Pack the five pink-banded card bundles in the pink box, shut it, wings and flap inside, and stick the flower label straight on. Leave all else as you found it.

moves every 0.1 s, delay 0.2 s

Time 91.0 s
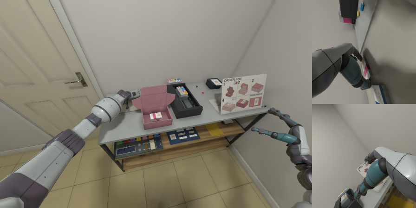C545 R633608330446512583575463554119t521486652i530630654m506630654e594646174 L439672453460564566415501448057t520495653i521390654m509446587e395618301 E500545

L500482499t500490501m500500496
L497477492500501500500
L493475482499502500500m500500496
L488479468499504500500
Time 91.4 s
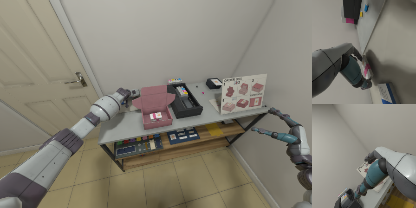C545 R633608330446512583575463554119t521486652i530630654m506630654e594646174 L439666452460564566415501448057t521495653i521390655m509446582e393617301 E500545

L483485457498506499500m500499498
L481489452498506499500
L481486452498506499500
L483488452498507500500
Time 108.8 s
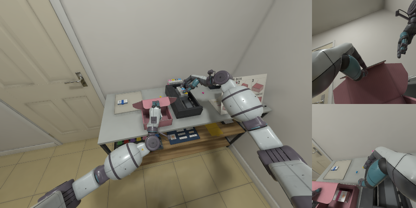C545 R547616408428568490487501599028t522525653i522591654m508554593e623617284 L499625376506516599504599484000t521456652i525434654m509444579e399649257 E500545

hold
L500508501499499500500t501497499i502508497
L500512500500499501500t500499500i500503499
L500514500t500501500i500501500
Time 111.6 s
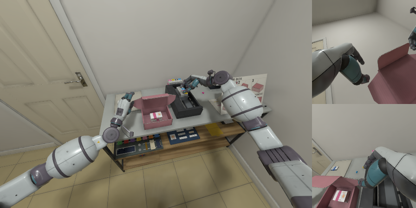C545 R547616408428568490487501599028t522525653i522591654m508554593e623617284 L457615379522528594488596474028t521475653i522408655m509446593e356620246 E500545

L496504504484500490500e493490504
L497503503485500490500e493488507
L496504503484500490500
R500501500 L496503504484500490500
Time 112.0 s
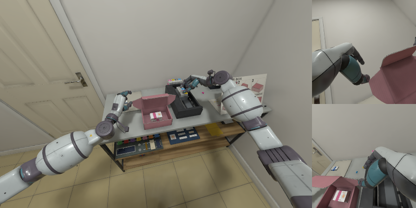C545 R547616408428568490487501599028t522525653i522591654m508554593e622617284 L454617381529545585502588453028t521475653i522408655m509446593e351615247 E500545

L496502504484500490500
L497503504484500490500
L496503504485501490500e491480511
L496504504485501490500e491478511
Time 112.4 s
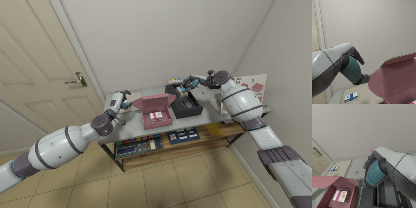C545 R547616408428568490487501599028t522525653i522591654m508554593e623617284 L453619382538558572515573433028t521475653i522408655m509446593e348608250 E500545

L496504504484500490500
L496503504484500490500
L496505504484501490500
L495504505484501490500
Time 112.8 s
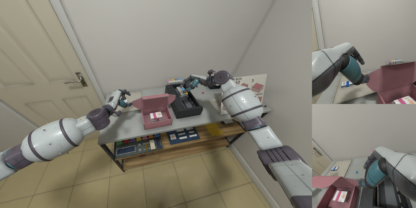C545 R547616408428568490487501599028t522525653i522591654m508554593e623617284 L452621383548566557524553419028t521475653i522408655m509446593e344600255 E500545

R499501499501500500500 L496504505484501490500
R492508495503500501500 L496504504484501490500
R486515491505500501500 L496504504485500491500
R483518489506500501500 L497503503487500492500
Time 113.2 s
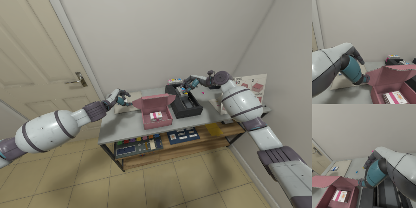C545 R546617408428568491487500599028t522525653i522591654m508554593e623617283 L451623384560569540530528409028t521475653i522408655m509446593e342593258 E500545

R484515490506500502500 L498502503490501494500
R490509493 L498501502494501497500e498490505
L499501501498500499500
R500500500
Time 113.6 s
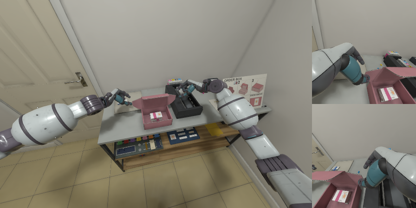C545 R540624403426567496487492599028t522525653i522591654m508554593e621624277 L450625385568568528531508405028t521475653i522408655m509446593e341588262 E500545

R500501500500500500500
R498501500t500502500i500499500 L501500500i500503500
R492506500t500505500i500496500 L507505502t500496500i501506500
R485513500t500505500 L513511504
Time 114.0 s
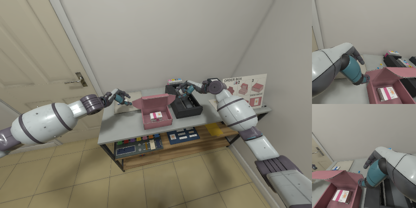C545 R539624403426567496487491599028t522525653i522591654m508554593e620625276 L450625385568568528531508405028t521475653i522408655m509446593e340587262 E500545

R481518501t499505500i500496500 L517515505t500496500i501506500
R481517501t500505500i501496500 L518514505t500497500i501506500
R481516500t500504500i501496500 L518513504t500497500
R484514500t500504500i500496500 L515511504501499500500t499497500i500505500e511513508
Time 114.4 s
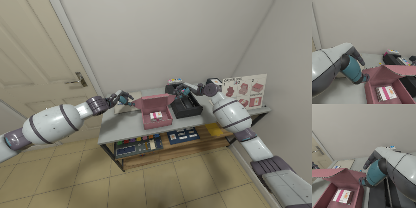C545 R534629403426567496487491599021t522530653i522588655m508554593e617627277 L455629387568568528531508405021t522472653i523414655m509446593e344591265 E500545

R490508499t500504500i500496500 L508507502t500496500i500505500
Rt500504500i500496500 Lt500496500i500505500
R497502499499500499500t500505500i501496500 L503502499t500496500i501506500
Rt500505500i501496500 Lt500496500i501505500
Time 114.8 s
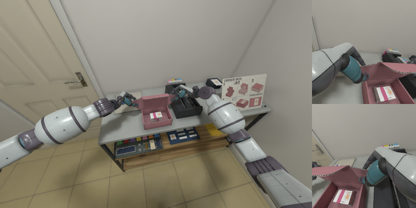C545 R528634404426567496487491599013t522535653i523582655m509554591e614630277 L460633389568568529532508406014t521468653i523421655m509446591e348597268 E500545

Rt499505500i500496500 Lt500496500i501506500
R497502499500500500500t500505500i500496500 Lt500496500i501505500
Rt500505500i500496500 Lt500496500i501505500
R497502499500501500500t500505500i500496500 L503501500500499500500t499496500i500506500
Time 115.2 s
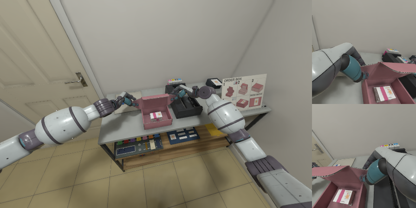C545 R528634404426568496487492599005t521541654i524578655m508554591e614630277 L460633389568568529532508406006t522463653i524428655m509446591e348597268 E500545

R498502497500507501500t500500499i501496500 L503501498500493499500t500496500i500505500
R498502495500513501500t500500499i501496500 L504502496500487499500t500495500
R497502493500517501500i501496500 L505502495501484499500t500495500
R497501494501518501500i500496500 L506501495501482499500t500498500
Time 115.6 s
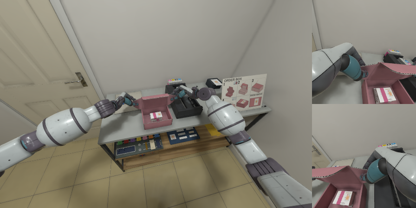C545 R528635403426567501494492600000t522543654i524573655m508555592e614631275 L460634388566567533538508408000t521458653i525434656m509446591e349599267 E500545

R496502493500518501500t499500500i500496500 L506501495501482499500t500497499i501505499m500500501
R495502492500518501500t499500500i500496500 L507501495501482499500t501494498i502508497m500501497e524529505
R494502492499518501500t500501500i500498500 L508501495500481499500t501491497i502510496m500500496e527528508
R494502492499518501500t501506499i501496499m500499500 L509501494500481499500i501509497
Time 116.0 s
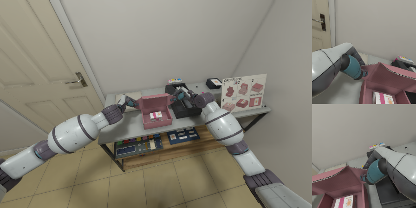C545 R528635402427566520521492598000t521542653i525568655m508555592e610638267 L461634387557565550560508421000t521456653i525436655m509445592e356611266 E500545

R494501492500519501500t501510498i501493498m500500496 L509500494500482499500m500500496
R494502491499519501500t501510497i501492497m500500496 L509501493499482499500t502494498m500500496
R492501489498518500500i501492497m500500496 L512501493499482499500m500500496e538527514
R488501487498517500500t501506498i502491496m500500496 L517500493499483499500m500500496e542525516
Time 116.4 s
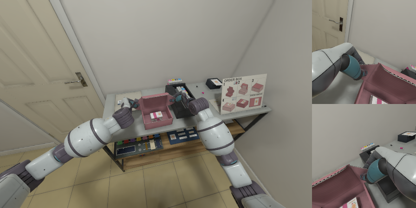C545 R527635399434564539546494589000t521546653i525566655m508555590e596649258 L463634384543565563580506440000t520454652i525436655m509445587e367623268 E500545

R483501486499514500500t501505499i501491497m500500496 L523500494499487499500e541521516
R479500486499509500500m500500496 L526500495500491500500m500500496e536515515
R478501488500504500500i502490497m500500496e485505494 L525502498501496501500
R479504489503501500500t499506498i502488496m500500496e503501493 L523503499504499501500
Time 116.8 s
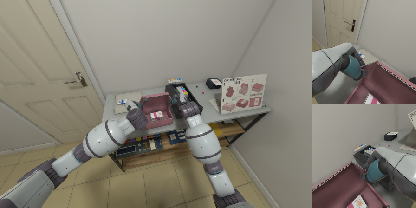C545 R523635394443564551565496576000t522546653i525568655m508555585e578657252 L469634382530565570591503458000t521455652i525435655m509445582e383632273 E500545

R486511486509499502500m500500496e510504475 L518510492509501502500t499493498m500499498
R494517481513498504500t499507498m500501497e508507456 L513515484514502503500
R499521479515497504500 L508519480515504503500
R501523482516496504500 L506522483515505503500
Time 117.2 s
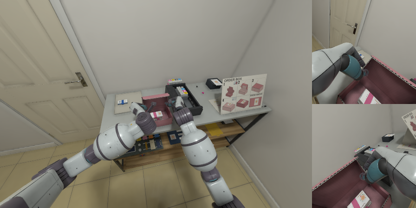C545 R519636389445558560568490573000t523546653i523578657m509555580e575659246 L475635379525558578592510463000t524455653i524427657m509444579e390636275 E500545

R502525486515495503500 L504524486514505503500
R502525488513495503500 L504525488513505503500
R501524489510495502500 L504525490510506503500e489499487
R500522491508495501500 L503523492506506503500
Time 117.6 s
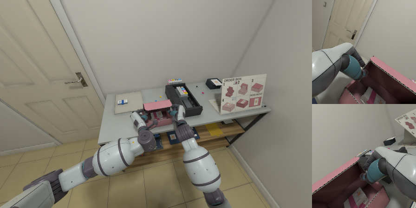C545 R521644382441541569566475571001t522546653i523577657m509556579e575662225 L475642372524541588590524464000t522455652i524429657m509444578e386640265 E500545

R499514495 L502515496503505502500
R498507498501497500500 L502509499
hold
hold
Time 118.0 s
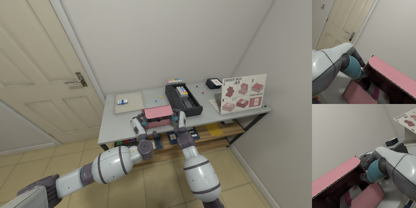C545 R522650379438533571564469570001t522546653i523577657m509556579e571662214 L476649369526533591588531463001t524457653i524429657m509444578e384640260 E500545

R497501500t500507498i502485496 Li503516496
R497500500t500502499i501495499 Lt498493498i502514496
Rt500499500i500501500 Lt498494499i502513497m500500501
Lt498495499m500501502
Rt500499500 Li502511497m500501503
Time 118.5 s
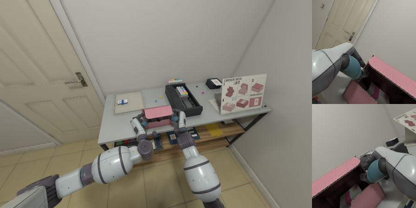C545 R522650379438533571564469570002t522545653i523578657m509556579e571662214 L476649369527533591588531463001t524457653i524429657m509444578e383640260 E500545

Ri500500499 Lt499495499i502511497m500501503
Rt500497500i500501499 Lm500500503
Rt500493500i500505498m500499503 Lm500500503
Rt500489500i500506498m500499504 L502502500
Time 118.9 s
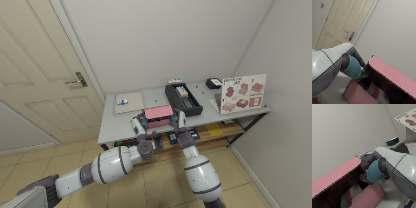C545 R522650379437533570563469571005t522543653i523580657m509556579e573662214 L476649369527533590588531463001t524458653i524428657m509445582e383640260 E500545

Rt500488500i500507497m500499509 Lm500501502
Rt500492500m500500505 Li501511497
Rt500497500i500502498m500500508 Lt498496499m500500502
R501498498i500500499m500500506
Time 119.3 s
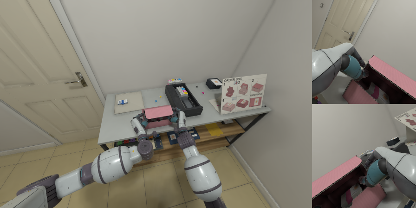C545 R522650379437534570563469572017t522533653i522587655m509555583e573662215 L476649369527533590587531462001t524458654i524428657m509445584e383640260 E500545

R504496494i500499500
R508493484i500498501
R511490474i500497501m500500501e517494477
R514488468i500497501
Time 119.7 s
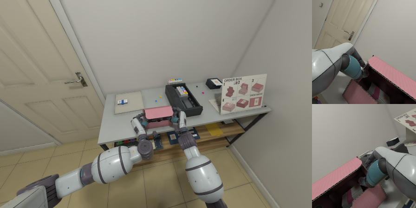C545 R523649377437534570563469572021t521530653i522589653m509555592e575662214 L476649369528533590587531462001t524458654i524429657m509445586e383640260 E500545

R517486466
R522483466500498500500
R525478470499496500500
R518475488498490501500e568474507
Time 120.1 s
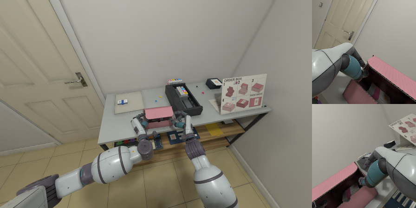C545 R528644365437534570563469572020t521530653i523586654m509554592e582658202 L476649369528533590587530462001t524458654i524429656m509445586e383640260 E500545

R507473508498484501500e577470537
R500472520498481500500e576465554
R496473523497481500500e571458561
R492475523496482498500e566451565
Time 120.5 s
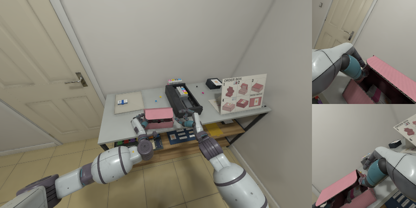C545 R534632359426535557549471582019t521530653i523586654m509554592e608648204 L476649369528534590587531462000t523458653i524432656m509445586e383640260 E500545

R489478522495483495500e557447567
R486482520494485492500e542451563
R484486517494487489500e528459558
R480490514494489487500e515468554
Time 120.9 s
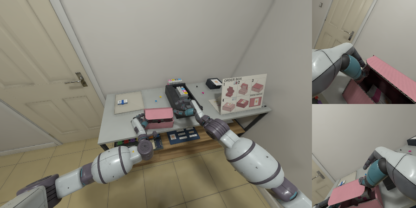C545 R529623367416542534525475593019t521530653i523586654m509554592e634629230 L476649369528534590587531462000t523458653i524432656m509445586e383640260 E500545

R477494512494491485500e505475551
R476495510494493483500
R475498509494493483500
R474499509494493483500 L500501500
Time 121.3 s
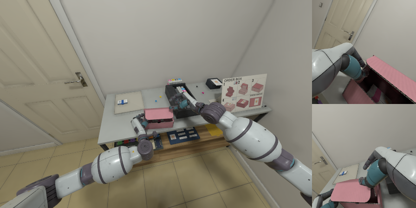C545 R521620372422561518507480598019t521530653i523586654m509554592e641616253 L476649369528534590587531462000t523458653i524432656m509445586e383640260 E500545

R474498509494494483500
R474498508495494483500
R474499508495493483500
R474499508494493483500
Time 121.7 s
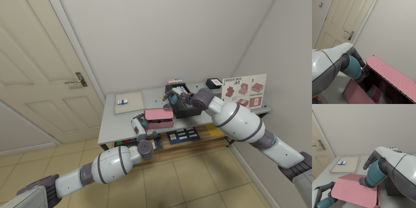C545 R510621375439579505494489599019t521530653i523586654m509554592e635612274 L476649369528534590587531462000t523458653i524432656m509445586e383640260 E500545

R474499509494494483500
R473499509495494483500
R473499508495494483500
R477499506495494484500e467482540
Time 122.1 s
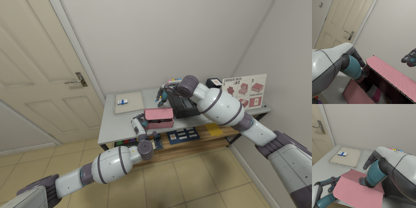C545 R500621378460592493483500599019t521530653i523586654m509554593e622608294 L476649369528534590587531462000t523458653i524432656m509445586e383640260 E500545

R481499505496495487500e473483532
R489500504498498493500
hold
R501500499500500499500
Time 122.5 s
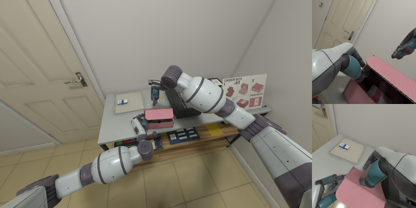C545 R492621380481597485476510597019t521530653i523586654m509554593e608601310 L477649368528534590587530462000t523458653i524432656m509445586e383640260 E500545

hold
hold
hold
hold
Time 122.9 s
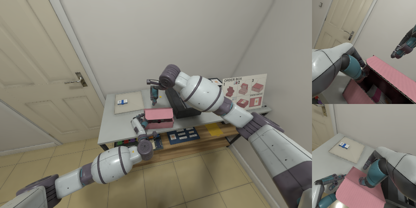C545 R492621380482597485477511597019t521530653i523586654m509554592e606600312 L476649369528534590587531461000t523458653i524432656m509445586e383640260 E500545

Rt500496500i499504500 L500500500t500498499i501503499
Rt500492500i499508500 L500499500t500499500i500501500
Rt500489500i499511500 Lt500501500i500499500
Rt500488500i499511500
Rt500488500i500511500 Lt500501500i500499500
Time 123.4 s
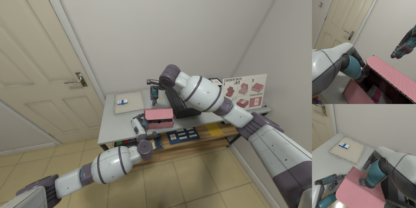C545 R492621380482597485477511597022t521529653i522588654m509555593e606600312 L476649369528534590587530461000t523458653i525432656m509445586e383639260 E500545

Rt500490500i500510500 Lt500501500i499494501
Ri500506500 Lt499504500i498489501
Lt498508500i499489498m500500503
Lt498511499i498479496m500500505
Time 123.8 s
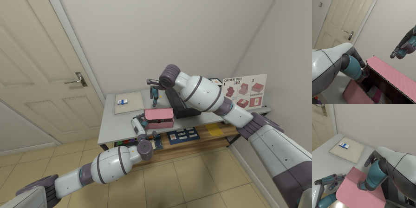C545 R492621380482597485477511597046t521513653i521603655m509555593e606600312 L476649369528534590587530461001t524460654i525432656m509445586e383639260 E500545

Lt499510499i498480497m500500505
Lt499506500i499490500
Lt500501500i500500501m500500502
L499498497
